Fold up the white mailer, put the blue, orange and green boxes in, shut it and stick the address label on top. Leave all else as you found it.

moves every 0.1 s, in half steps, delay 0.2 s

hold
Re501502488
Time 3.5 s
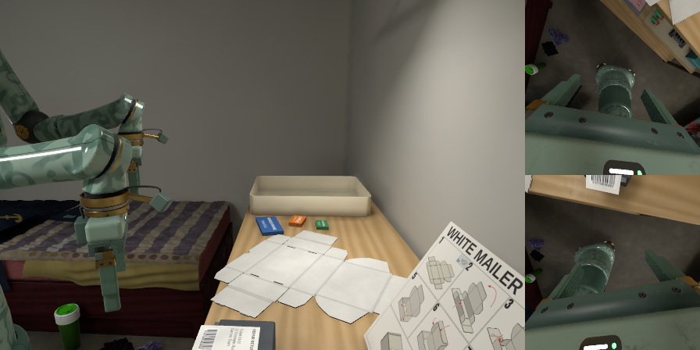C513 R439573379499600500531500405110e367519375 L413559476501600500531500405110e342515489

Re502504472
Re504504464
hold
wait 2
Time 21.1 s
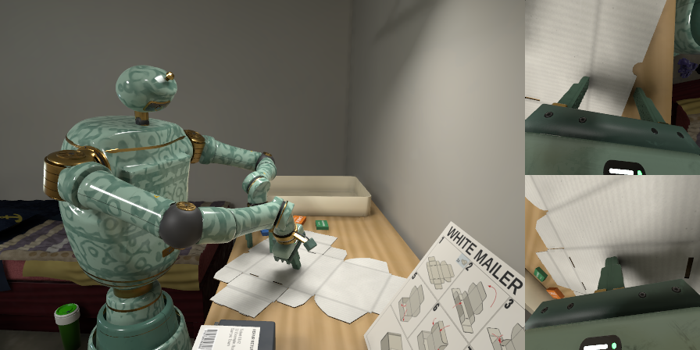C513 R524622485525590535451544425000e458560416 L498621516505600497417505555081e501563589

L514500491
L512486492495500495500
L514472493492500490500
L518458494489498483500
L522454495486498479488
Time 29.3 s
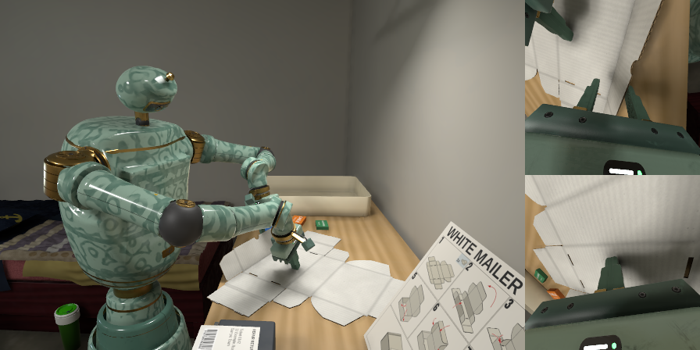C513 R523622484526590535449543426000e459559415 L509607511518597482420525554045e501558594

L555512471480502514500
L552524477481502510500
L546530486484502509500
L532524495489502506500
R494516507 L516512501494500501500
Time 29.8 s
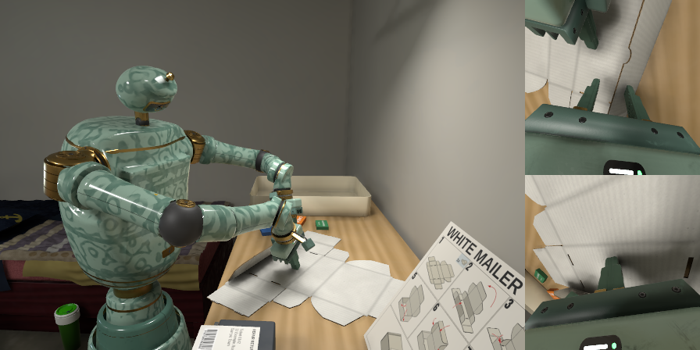C513 R523622484526590535449543426000e459558415 L520611506506595468418523553046e499562593

R494504507 L502496511
R489486502499494504500 L487482520503500497500
R470458477489468495500 L469476528512502503500
R448430448477438485510 L452484532520502513517
R423422448469420481507 L446512531524502520500
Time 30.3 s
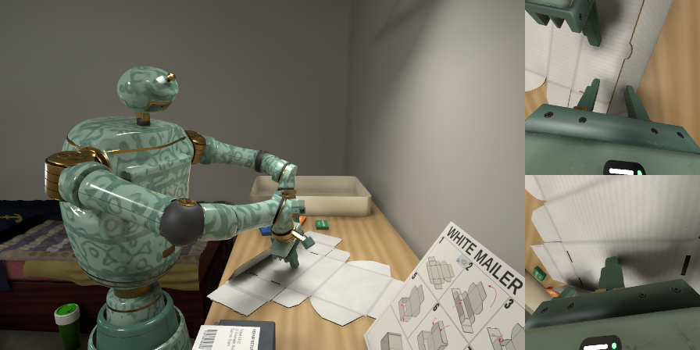C513 R521618483523591534457541419000e458556412 L518609509504595469418520553045e498560596

R407426467465412484510 L446542529526504522500
R397438483463408484500 L465554519517502514500
R392452490465408484503 L488552508
R386474495470416489500 L498546502502500500500
R385494503475426492503 L500538500
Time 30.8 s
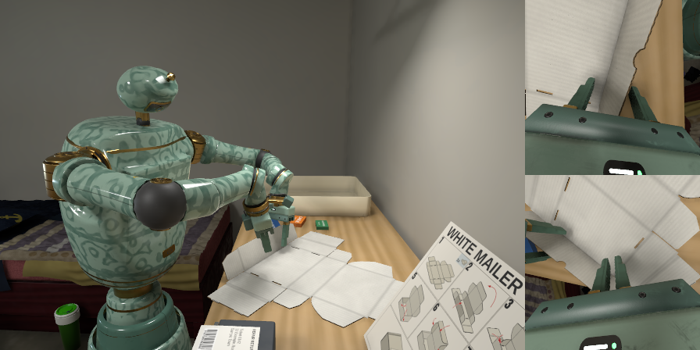C513 R496600475518596521537513408013e452541399 L508618515491598485417500556062e499562594

R382508515479430495500 L500522500
R389514523480436496500
R431512516486462499500
R476504505494486501500
hold
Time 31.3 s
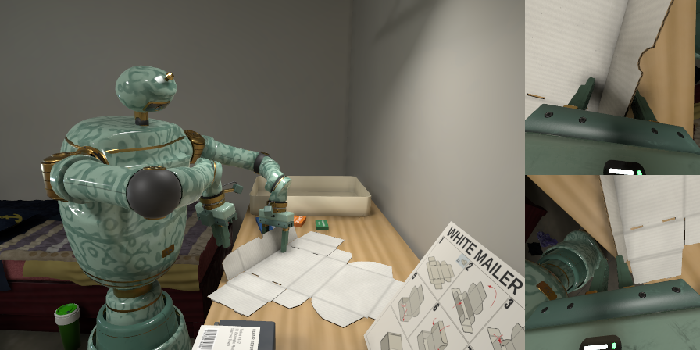C513 R468600478515598512581495442016e453537400 L508621515493599485417503556062e498563594

hold
R499532514500508502500
R501562523500514502506
R512570501
R523564472502502498524
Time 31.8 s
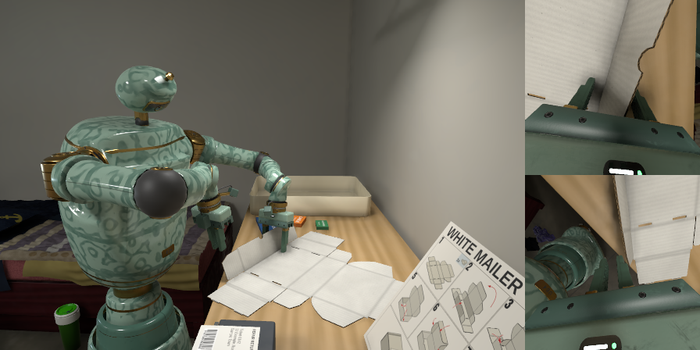C513 R468607481514598510579495439021e455541404 L508621515493599485417503556061e498563594

R529546461
R532530464500500502526
R536530477
R547528492501504506509
R555508520
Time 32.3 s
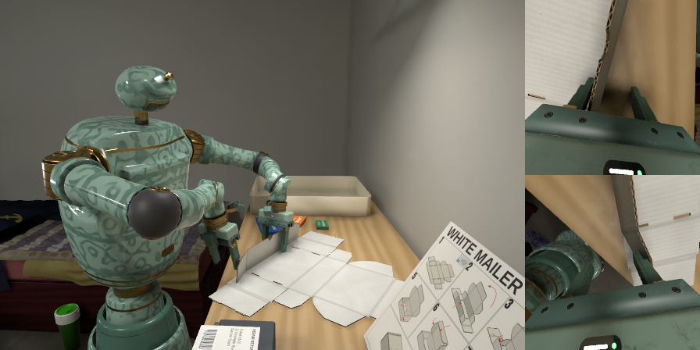C513 R476617474515598511579495439079e451549399 L509621515494599485417504556062e498563594

R555500537500500500479e523510542
R554498545
R549498546500500500460
R538498543500500500472
R526498539500500498482
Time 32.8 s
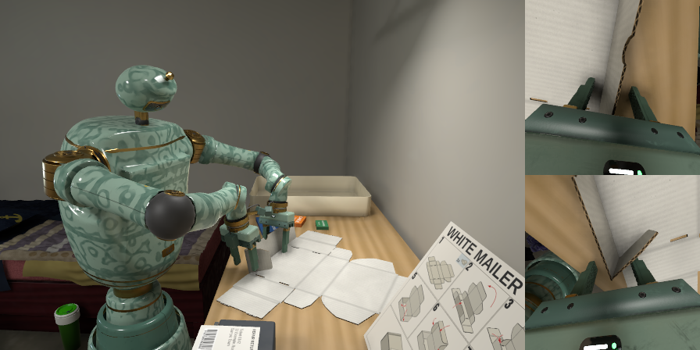C513 R489618483514598510578495438034e457551410 L509621515494599485417503556062e498563594

R514498530
R505500522502498500493
R501500513
R500500508504500501540
R499500506504500501540
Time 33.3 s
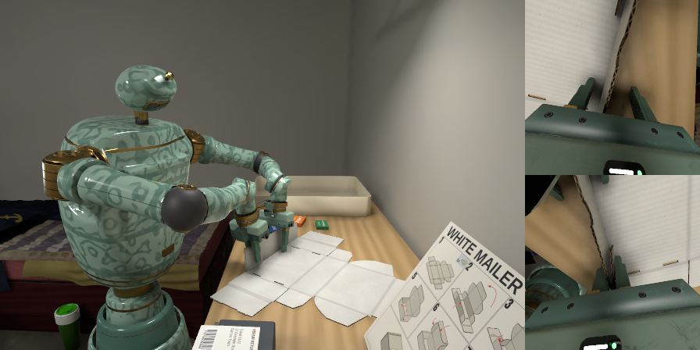C513 R493617488515598509578494438010e460551416 L508621515493599485417503556061e498563594

R499502504502498502540
R500502500500498502540
R500502498500500500540
R502500498500500500521
hold
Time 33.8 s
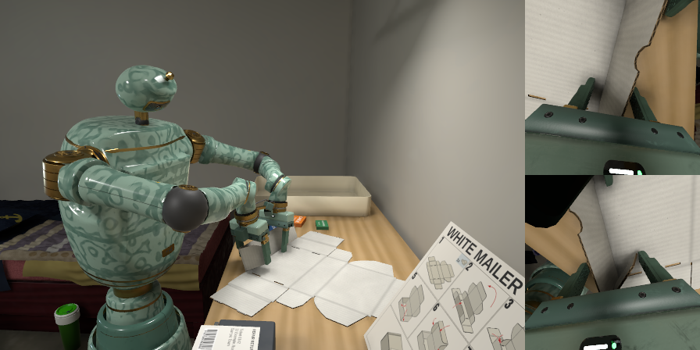C513 R493617489515598510578495438110e460551417 L508621515493599485417503556062e498563594

hold
R502504500502500500500 L498510502503502507491
R515512499505500505500 L503468503503506507500
R527522500507500508500 L510420512503512507480
R520528500505500505500 L520394531500510502500
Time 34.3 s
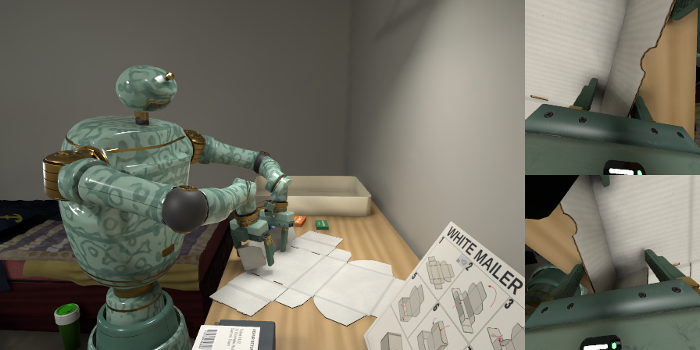C513 R495619489512598513579498438109e460553416 L509616516491599486419501559038e499562594

R506530501 L520406556497506497487
R500520500 L516444587497502495500
L511486609497500497496
L506530593
L504560558500500500507
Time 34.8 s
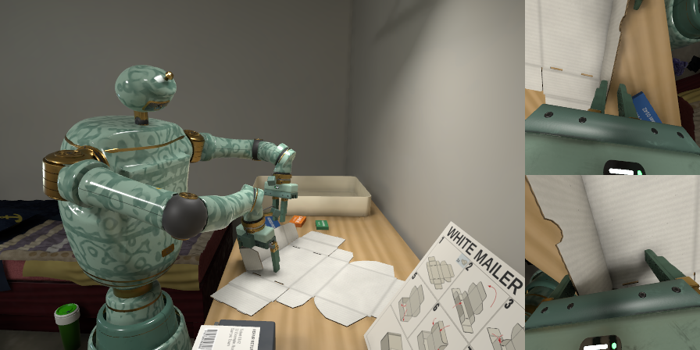C513 R497622489512598513579498438109e460555418 L513601534493598483421505561016e491550610

L520572521
L538566496500500498522
L545546483
L541532480502500500526
L528520465
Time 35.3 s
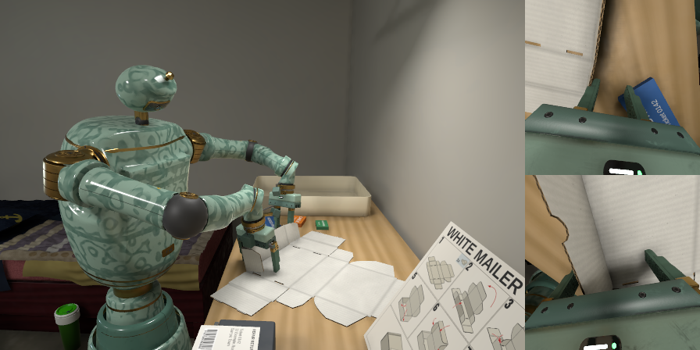C513 R497622489512598513579498438109e460556418 L520616539494598483421506562059e488554612

L510504455500498500509
L494500445
L483500439500500500479
L475500437
L470498442500500500460
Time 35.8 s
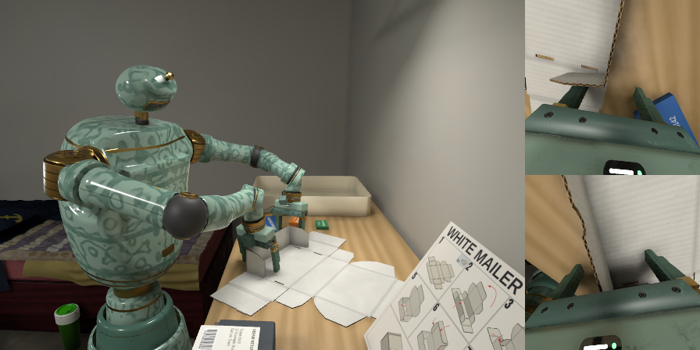C513 R497622489512598513579498438109e460555418 L521618527494598483421505561075e495559602

L467498454500500500472
L468498466500500500482
L478500479
L486500489500502502492
L491500494500502502500
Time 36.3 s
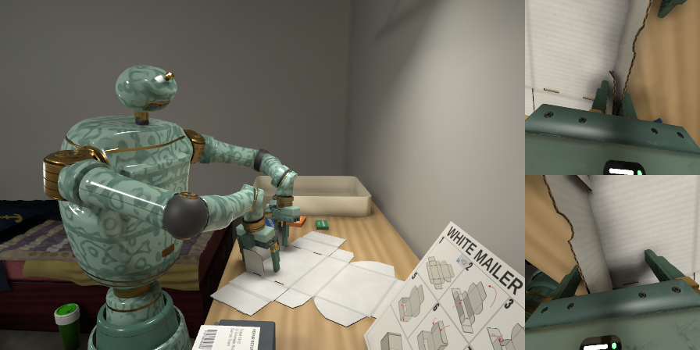C513 R497622489512598513578498438109e460555418 L513617516494598483421506561017e499561595

L492500498500502502540
L495500497500502502540
L500502500500500502540
L504502501500500500540
L504500501500500500540
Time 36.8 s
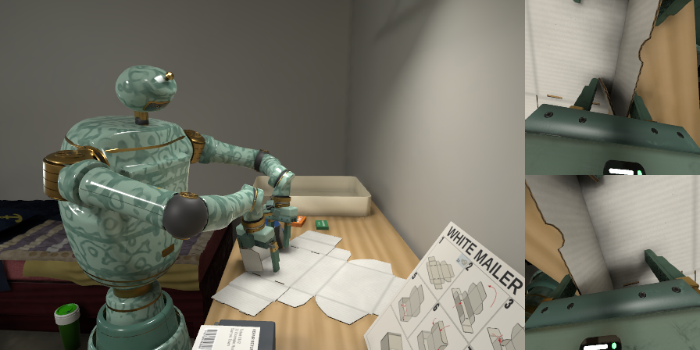C513 R497622489512598513578498438109e460555418 L511617515494598483421506561084e499561595

L502500500500500500519
R500508500 L502496498502500502500
R500464500 L505474485505502505500
R500412500 L508446473507502508500
R498380500 L502412480
